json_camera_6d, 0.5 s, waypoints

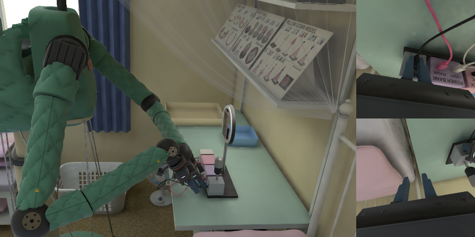R 70 275 1292, 53 75 38, -9 -40 91, 30. L 122 319 1551, 50 77 40, -9 -41 91, 11. Base. Camera 959, 5 -92 -40
{"right": {"position": [0.070, 0.275, 1.292], "rotation": [-0.842, 0.520, 0.146, -0.089, -0.401, 0.912], "gripper": 0.030}, "left": {"position": [0.122, 0.319, 1.551], "rotation": [-0.864, 0.486, 0.134, -0.089, -0.408, 0.909], "gripper": 0.011}, "base": [0.000, 0.000, 0.000]}

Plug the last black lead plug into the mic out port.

{"right": {"position": [0.070, 0.275, 1.292], "rotation": [-0.842, 0.520, 0.146, -0.089, -0.401, 0.912], "gripper": 0.030}, "left": {"position": [0.121, 0.319, 1.550], "rotation": [-0.868, 0.478, 0.136, -0.080, -0.404, 0.911], "gripper": 0.026}, "base": [0.000, 0.000, 0.000]}
